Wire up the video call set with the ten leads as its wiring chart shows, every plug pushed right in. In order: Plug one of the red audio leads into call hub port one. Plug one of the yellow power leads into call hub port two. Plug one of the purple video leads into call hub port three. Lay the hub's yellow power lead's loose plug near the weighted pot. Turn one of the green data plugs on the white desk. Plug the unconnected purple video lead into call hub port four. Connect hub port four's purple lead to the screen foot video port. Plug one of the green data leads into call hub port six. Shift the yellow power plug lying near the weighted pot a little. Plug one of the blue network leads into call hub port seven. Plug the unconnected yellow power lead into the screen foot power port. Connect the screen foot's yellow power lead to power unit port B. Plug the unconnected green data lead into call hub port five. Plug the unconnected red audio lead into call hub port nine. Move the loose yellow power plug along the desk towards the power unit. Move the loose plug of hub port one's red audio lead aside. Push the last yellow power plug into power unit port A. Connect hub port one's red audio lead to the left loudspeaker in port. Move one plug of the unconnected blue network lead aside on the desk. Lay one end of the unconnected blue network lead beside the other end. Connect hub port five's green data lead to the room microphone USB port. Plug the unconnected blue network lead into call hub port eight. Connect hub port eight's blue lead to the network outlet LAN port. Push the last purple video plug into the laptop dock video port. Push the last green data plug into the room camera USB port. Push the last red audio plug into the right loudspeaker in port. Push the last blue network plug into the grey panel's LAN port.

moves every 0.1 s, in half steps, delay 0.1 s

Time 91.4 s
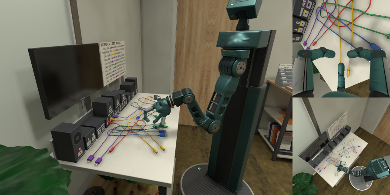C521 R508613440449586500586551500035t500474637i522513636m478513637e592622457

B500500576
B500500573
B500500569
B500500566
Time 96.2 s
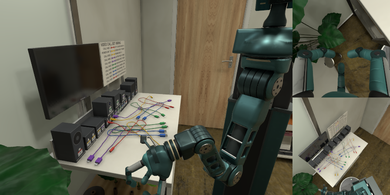C521 R493613347449586495585552509035t500474637i522513636m478513637e575622373

B500500418
B500500417
B500500417
B500500415
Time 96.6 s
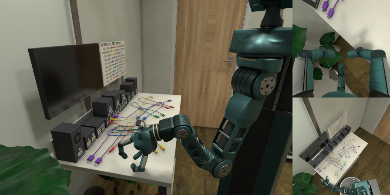C521 R484613378449586507585551487035t500474637i522513636m478513637e570622382

B500500416
B500500418
B500500419
B500500420
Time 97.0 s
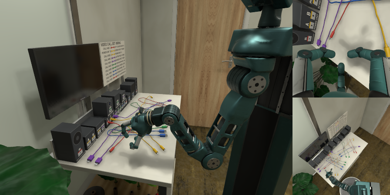C521 R482613410453586520579551466035t500474637i522513636m478513637e567622393

B500500424
B500500427
B500500430
B500500435
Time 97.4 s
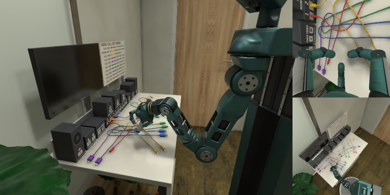C521 R488613440459586531569551449035t500474637i522513636m478513637e566622403

B500500440
B500500444
B500500449
B500500455
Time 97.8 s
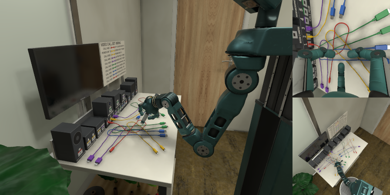C521 R498613462465586538558551437035t500474637i522513636m478513637e568622412

R498500499 B500500462
B500500468
B500500474
B500500480
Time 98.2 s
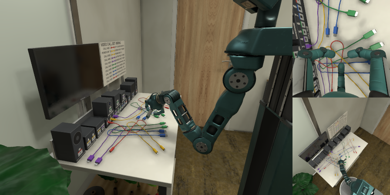C521 R506613475470586542550551430035t500474637i522513636m478513637e569622417

R501500498500498500500 B500500487
R499500497 B500500494
hold
hold
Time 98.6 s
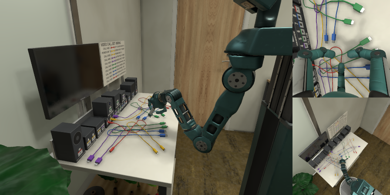C521 R509613480472586543547551428035t500474637i522513636m478513637e570622418

R505500516500504500500
R511502535500508500500
R521512560500514500500
R528524582500518500500
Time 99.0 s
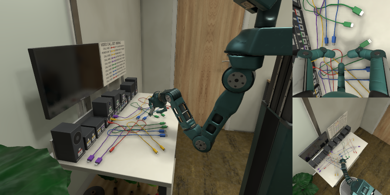C521 R511613483473586544545551427035t500474637i522513636m478513637e570622420

R531542585500520500500
R526554576502518501500
R519550555502514501500
R512534533502508501500
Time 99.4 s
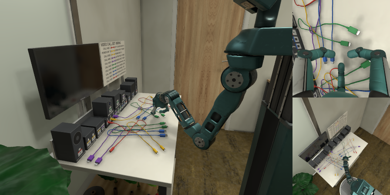C521 R517622501479586547535551421035t500474637i522513636m478513637e572622423

R506516514
R503504504
hold
R500500500
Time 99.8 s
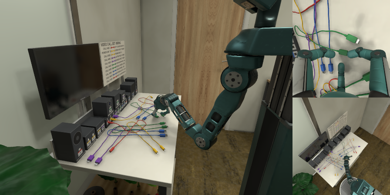C521 R519626505480586548532552420035t500474637i522513636m478513637e573622423

R499502502
R496510507499502497500
R495518513
R493526514
R495530515
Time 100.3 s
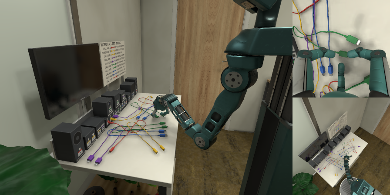C521 R518628507482586548532551420035t500474637i522513636m478513637e573622424

R498526508
R499516502t500504500i498499500m502499500
R500508500t500506500i496498500m504497500
R500506500500502500500
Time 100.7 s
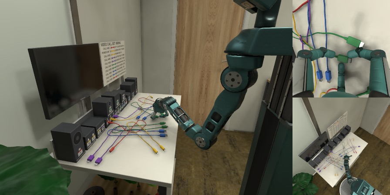C521 R517633509482586548531551420034t500475637i522513636m478513637e573622423

Rt500504500i496498500m504498500
Rt500503500i496498500m504498500
Rt500503500i496498500m504498500
Rt500504500i496498500m502499500
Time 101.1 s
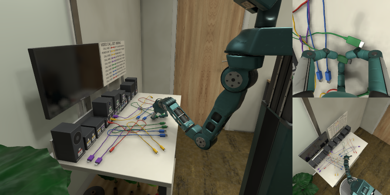C521 R517634509482586548531551420023t500481637i518510636m483510636e573622423

Rt500504500i501500500m499500500
Rt500504500
Rt500504500
Rt500504500
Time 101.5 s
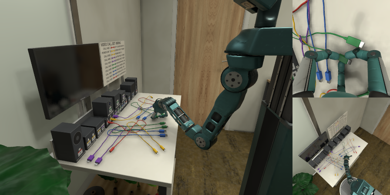C521 R517634509482586548531551420019t500486637i517510637m483510637e573622423

Rt500504500
Rt500501498i497498498m503498498
R501502498t500502498i495497497m505497497
R501494498
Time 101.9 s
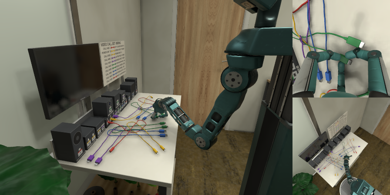C521 R517634509482586548531551420017t500490636i517510636m483510636e573622423

R500482500i496497498m505497497
R500466500i495497498m506497497
R498456499500506500500t500502499i494497497m507496496
R497464496500518500500t500502498i493496496
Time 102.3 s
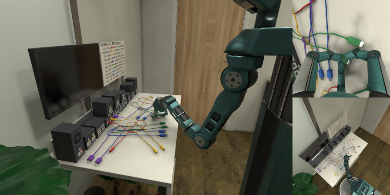C521 R517630509482586548531551420014t500491635i516509636m484509636e572621424

R496478491500530500500t500502499m508495495
R495492488500540500500t500502499i492495495m509495494
R496498491500528500500t500502499
R497500496501510498500i491495494m510494493
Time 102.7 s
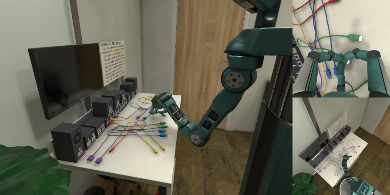C521 R517625507492586550513551415012t500493633i516509636m484509637e566619426

Rt500501499i490494494m511494493
Rt500502499i490494493m511493492
Rt500502499i489494493m512493492
R499500497500508500500t500502499i488493492m513493491
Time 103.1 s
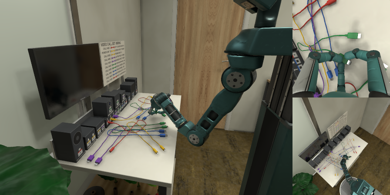C521 R517625507495586551510551415011t500495632i516509636m484509637e564619426

R497504489499536502500t500501499i488493491m514492490
R493504483499560502500t500501499i487493491
R491504482500562500500t500501499i487492490m515491489
R493504483501556498500t500501499i486492490m516491488
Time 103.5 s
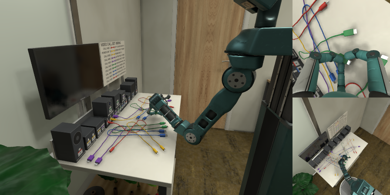C521 R517625505507586550488551415010t500497631i515509636m484509637e558616427

R494504486501552498500t500502499i486492489
R496504487500550500500i485491489m517490487
R495508488500544500500t500501499i484491488m517490486
R496514491498536499500
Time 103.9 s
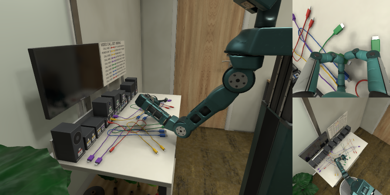C521 R516626501527586544455552427009t500499630i515509636m484509637e546609431

R498522495498522499500
R501528498
R501524498499502502500
R500516500
